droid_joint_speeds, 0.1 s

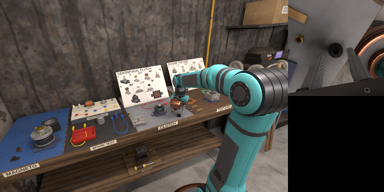R joints 0 -11 121 0 70 -142, 526 -4 41, 0 0 -100, -62 -78 0, 39. Base. Camera -311 360 583, 90 -13 -42, -18 -98 -6

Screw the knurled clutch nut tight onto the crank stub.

[0.00, 0.03, 0.06, 0.00, -0.10, 0.00, 0.65, 0.000, 0.000, 0.00]
